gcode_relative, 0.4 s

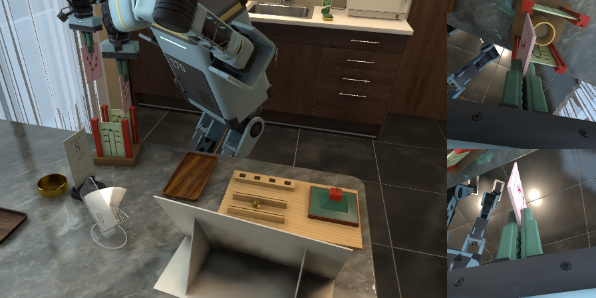R 379 -234 353, -1 0 -100, 49 -87 0, 2. L 362 9 317, 0 0 -100, 75 -66 0, 2. Base. Camera 841 1129 783, -54 -65 -53, -78 62 3

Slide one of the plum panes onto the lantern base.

T1 G91 G1 X0.0 Y0.0 Z0.0 A0.0 B0.0 C0.0 S0.2
T2 G91 G1 X-0.2 Y1.1 Z-10.5 A-0.4 B0.6 C0.5 S0.2
